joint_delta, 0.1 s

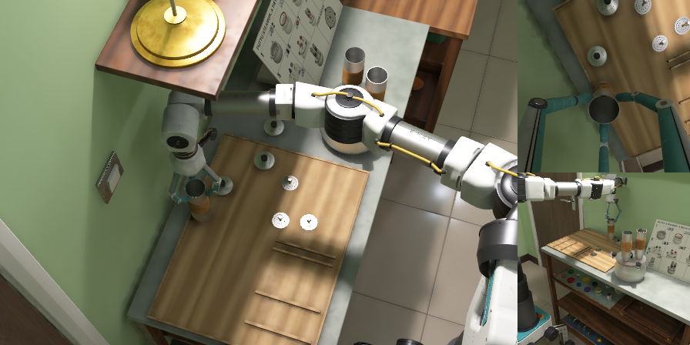R joints 82 24 -79 38 -101 88 71, 727 -213 156, 0 0 -100, -54 84 0, 47, tips 0 -30 198, 26 15 199, -26 15 199. Torso joints 445. Base. Camera 277 490 1747, 17 -44 -88, -96 -29 -4

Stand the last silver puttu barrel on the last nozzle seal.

R502501500502501503501485t500512497i483490495m516491496 B500500500
